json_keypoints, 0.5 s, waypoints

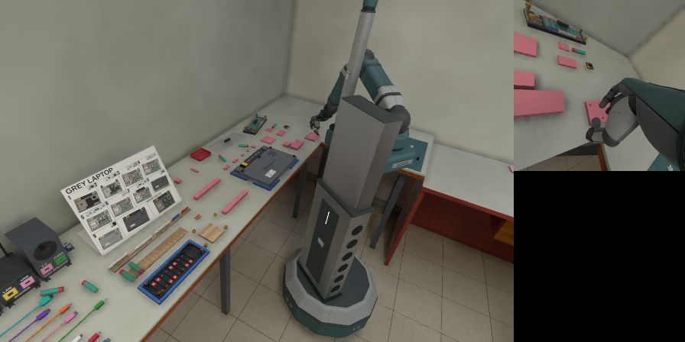R 125 590 893, -3 1 -100, 17 98 1, 14, tips 17 27 106, 17 67 108, 6 44 74. Base. Camera -917 -735 1737, 36 73 -58, 91 -41 5
{"arm": {"points": [128.0, 588.9, 1013.4, 121.9, 573.6, 893.3, 127.8, 607.0, 893.5], "thumb": [16.9, 26.7, 106.2], "index": [17.2, 67.4, 107.8], "middle": [6.2, 43.9, 74.3]}, "base": [0.0, 0.0, 0.000]}

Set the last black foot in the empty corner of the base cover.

{"arm": {"points": [230.3, 657.1, 995.7, 225.3, 640.9, 875.7, 234.7, 673.7, 875.8], "thumb": [16.9, 26.5, 106.2], "index": [17.5, 67.1, 107.7], "middle": [6.0, 43.5, 73.9]}, "base": [0.2, 0.0, 0.000]}
